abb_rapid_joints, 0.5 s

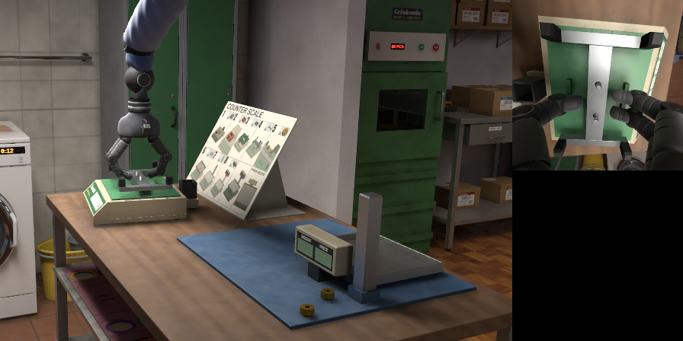R joints 89 3 -113 89 -67 0 7, 703 156 93, -1 1 -100, -98 20 1, 42, tips 0 -34 159, 15 31 160, -15 31 160. Torso joints 897. Base. Camera 44 -1461 493, 53 82 -21, 85 -53 3
MoveAbsJ [89.2,3.4,-112.8,88.9,-66.7,-0.1,7.1], vmax, fine, tool0;
g_MoveTo 42.4;
Set_thumb [0.0,-34.1,159.0];
Set_index [15.2,30.6,160.0];
Set_middle [-15.2,31.0,160.1];
Set_torso [897.3];
Set_base [0.0,0.0,0.0];

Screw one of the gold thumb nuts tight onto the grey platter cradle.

MoveAbsJ [91.3,4.0,-110.9,90.6,-68.7,1.4,8.1], vmax, fine, tool0;
g_MoveTo 44.8;
Set_thumb [0.0,-34.0,158.5];
Set_index [15.2,32.3,159.9];
Set_middle [-15.2,33.1,160.0];
